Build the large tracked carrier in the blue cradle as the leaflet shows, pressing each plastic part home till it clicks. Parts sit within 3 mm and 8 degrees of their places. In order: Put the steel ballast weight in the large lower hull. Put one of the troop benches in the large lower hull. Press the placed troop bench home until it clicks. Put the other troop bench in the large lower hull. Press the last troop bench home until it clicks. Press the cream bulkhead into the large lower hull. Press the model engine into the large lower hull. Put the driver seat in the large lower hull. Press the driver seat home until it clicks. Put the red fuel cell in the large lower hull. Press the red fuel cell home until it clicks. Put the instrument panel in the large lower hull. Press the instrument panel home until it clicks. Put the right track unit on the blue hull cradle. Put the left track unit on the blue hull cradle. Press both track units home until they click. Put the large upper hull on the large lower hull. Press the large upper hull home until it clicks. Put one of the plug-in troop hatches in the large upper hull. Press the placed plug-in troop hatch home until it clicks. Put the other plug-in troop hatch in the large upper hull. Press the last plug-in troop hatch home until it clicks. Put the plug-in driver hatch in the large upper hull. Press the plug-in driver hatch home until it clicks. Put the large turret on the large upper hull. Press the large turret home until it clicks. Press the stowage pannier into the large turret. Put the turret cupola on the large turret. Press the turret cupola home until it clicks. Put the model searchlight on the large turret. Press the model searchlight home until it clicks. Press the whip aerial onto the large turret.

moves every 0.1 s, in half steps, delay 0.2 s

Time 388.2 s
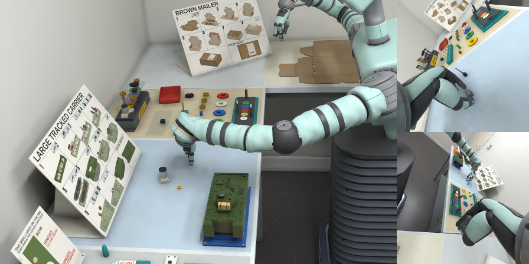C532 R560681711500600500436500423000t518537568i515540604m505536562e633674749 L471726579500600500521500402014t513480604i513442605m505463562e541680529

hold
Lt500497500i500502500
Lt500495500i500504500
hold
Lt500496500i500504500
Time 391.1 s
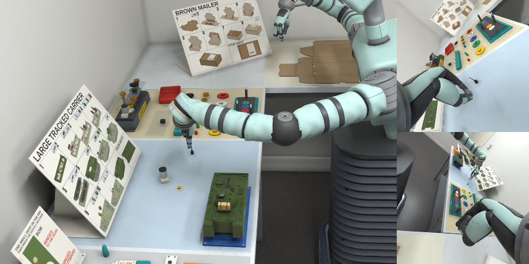C532 R560681711500600500436500423000t518537568i515540604m505536562e633674749 L470708579500600500521500402002t513471604i513451605m506463556e540671528

L503466498
L502484499
L502494499
hold
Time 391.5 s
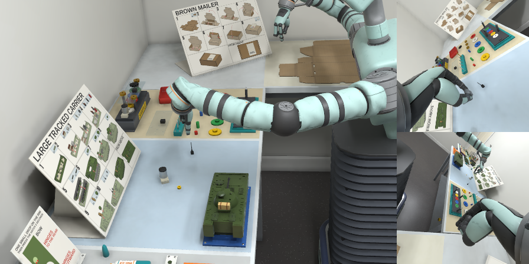C532 R560681711500600500436500423000t518537568i515540604m505536562e633674749 L471698579500600500521500402002t513471604i513451605m506463556e540665529

hold
hold
B499506500
B497517500
B495530500
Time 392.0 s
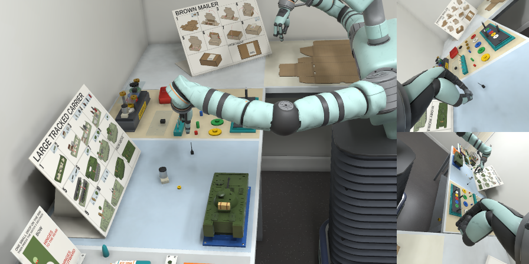C532 R560681711500600500436500423000t518537568i515540604m505536562e633674749 L471697579500600500521500402002t513471604i513451605m506463556e540665529

B493540500
B491549500
B490556500
B489561500
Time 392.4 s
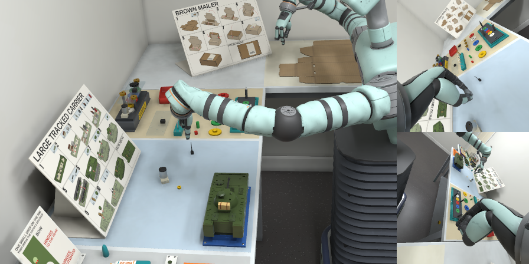C532 R561681700500600500436500423000t518537568i515540604m505536562e634673738 L471697567500600500521500402002t513471604i513451605m506463556e540665517

B489562500
B489562500
B489559500
B490554500
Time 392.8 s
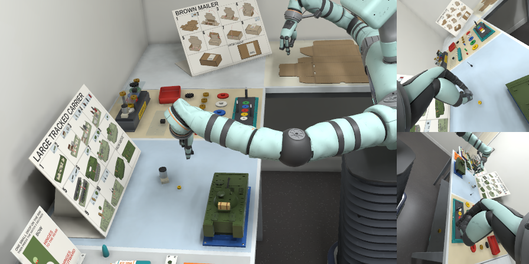C532 R562681673500600500436500423000t518537568i515540604m505536562e635673711 L472697540500600500521500402002t513471604i513451605m506463556e541665491

B492546500
B493537500
B495525500
B498513500
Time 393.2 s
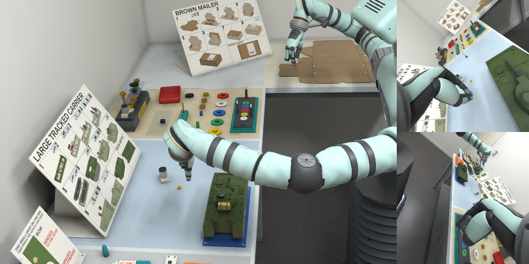C532 R563681648500600501436501423000t518537568i515540604m505536562e636674687 L473697515500600500521500402002t513471604i513451605m506463556e542665466

hold
hold
hold
hold
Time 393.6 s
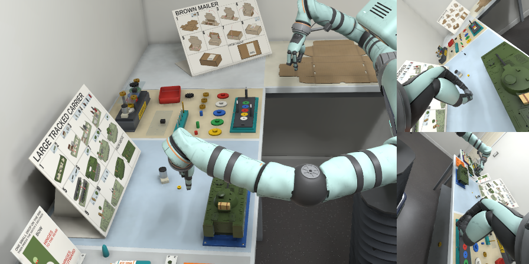C532 R563681641500600501436500423000t518537568i515540604m505536562e636674680 L474697508500600500521500402002t513471604i513451605m506463556e542665459

hold
hold
hold
hold
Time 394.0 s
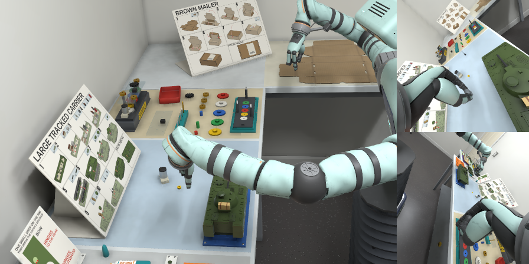C532 R563681642500600500436500423000t518537568i515540604m505536562e636674680 L474697509500600500521500402002t513471604i513451605m506463556e543665459

hold
hold
hold
hold
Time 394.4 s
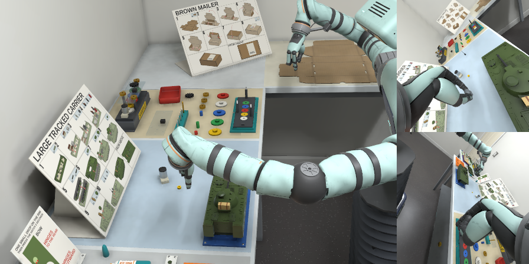C532 R563681642500600500436500423000t518537568i515540604m505536562e636674680 L474697509500600500521500402002t513471604i513451605m506463556e543665459

hold
L518498499500506500500
L536498497500512500500
L554496496500518500500
L570496496500522500500
L581498496500526500500
